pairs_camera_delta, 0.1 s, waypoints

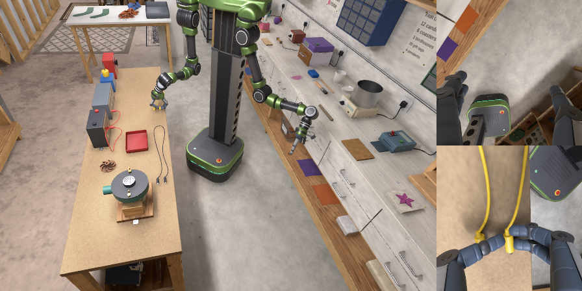R -421 -266 1842, 1 75 66, 98 -12 12, 6, tips 0 -13 126, 12 8 130, -12 12 130. L 506 9 1623, -4 77 63, -65 46 -60, 126, tips 0 75 145, 12 -74 147, -12 -74 147. Base. Camera 1972, 5 -71 -70

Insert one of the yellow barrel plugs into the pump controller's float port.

R: position x=+1 y=-8 z=-8 rotation rx=-0.1 ry=-0.3 rz=-0.3 grip=-6 thumb thumb_x=+0 thumb_y=+8 thumb_z=-4 index index_x=+0 index_y=-9 index_z=-5 middle middle_x=+0 middle_y=-8 middle_z=-4 | L: position x=+0 y=+0 z=+0 rotation rx=-0.1 ry=+0.0 rz=+0.0 | base forward=+0 left=+0 turn_left=+0.0
